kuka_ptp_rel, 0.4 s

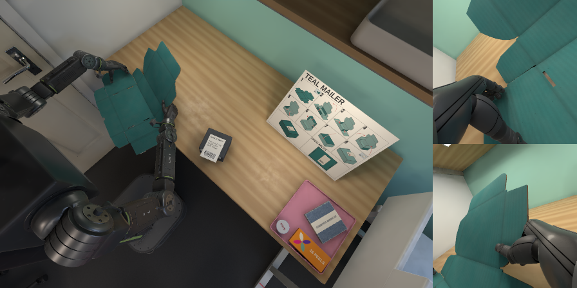R joints 17 7 -48 74 -25 -2 110, 513 121 874, 17 91 -37, 98 -11 18, 0, tips 24 48 101, 18 58 105, 4 38 104, -10 46 102, -23 48 91. L joints 9 43 -4 74 54 -52 -21, 499 456 818, -6 2 -100, -99 14 6, 81, tips 13 10 103, 18 -89 104, 4 -84 106, -11 -90 102, -24 -88 86. Torso joints 814. Base. Camera 270 -404 1736, 27 21 -94, 64 -77 1

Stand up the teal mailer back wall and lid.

R: PTP_REL {A1 11.16, A2 0.82, A3 -8.60, A4 -5.98, A5 16.33, A6 -5.96, A7 8.32}
R: SET_thumb({thumb_x -0.3, thumb_y 1.6, thumb_z -0.2})
R: SET_index({index_x -0.3, index_y 1.9, index_z 0.5})
L: PTP_REL {A1 -1.23, A2 -0.71, A3 0.60, A4 2.22, A5 -3.77, A6 -0.01, A7 5.79}
L: SET_middle({middle_x -1.0, middle_y -4.8, middle_z 0.3})
